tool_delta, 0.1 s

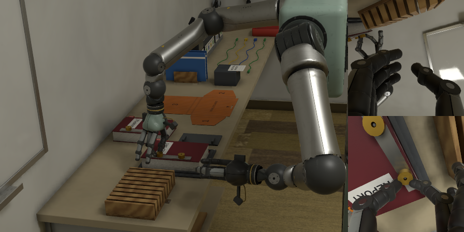R -115 881 1850, -4 100 -4, -61 -5 -79, 10, tips 0 -15 144, 23 78 145, 0 12 146, -23 78 145. L 38 818 1569, -89 7 44, -43 -37 -82, 15, tips 0 18 144, 23 -15 146, 0 -15 146, -23 -15 146. Base. Camera 956, -2 38 93, 100 6 0

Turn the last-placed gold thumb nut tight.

R508501500500500516490t500508497i500500500m500486494r500500499 L500500499500500500499t500500500i500499500m500500500r500500500 B500500500
